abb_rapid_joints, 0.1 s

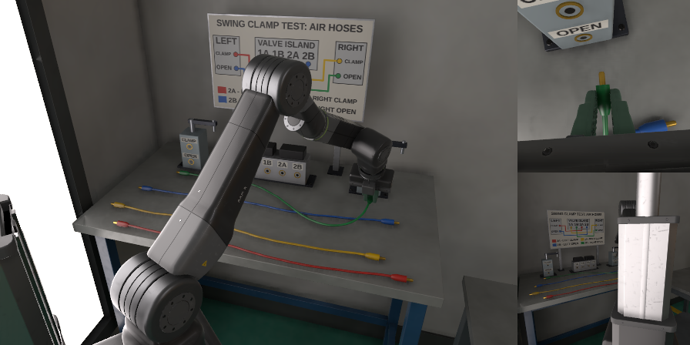R joints -17 54 63 12 40 -26, 740 176 900, 34 25 -91, 58 -81 0, 14. Torso joints 445. Base. Camera -45 -547 1562, 43 76 -49, 86 -50 -2
MoveAbsJ [-17.2,53.6,62.9,12.2,40.0,-26.0], vmax, fine, tool0;
g_MoveTo 14.5;
Set_torso [445.0];
Set_base [0.0,0.0,0.0];

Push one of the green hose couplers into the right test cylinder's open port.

MoveAbsJ [-17.8,54.7,60.6,14.3,42.3,-31.6], vmax, fine, tool0;
g_MoveTo 0.0;
Set_base [-0.2,-0.1,0.0];
